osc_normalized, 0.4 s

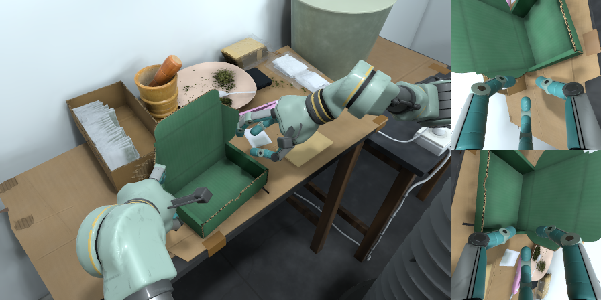R 540 178 122, 62 42 -66, 78 -28 56, 40, tips 0 -28 147, 24 14 147, -24 14 147. L 543 410 121, 61 -43 -67, -79 -26 -55, 40, tips 0 28 147, 25 -14 147, -24 -14 147. Base. Camera 179 539 619, 54 -43 -72, -64 -77 -2

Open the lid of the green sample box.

[0.015, 0.089, 0.093, 0.252, 0.143, -0.073, 0.44, 0.000, 0.000, 0.000, 0.000, 0.000, 0.000, -0.006, 0.008, -0.001, -0.098, -0.231, -0.046, -0.081, 0.195, -0.068, 0.44, 0.000, 0.000, 0.000, 0.000, 0.000, 0.000, 0.000, 0.000, 0.000, 0.000, 0.000, 0.000]
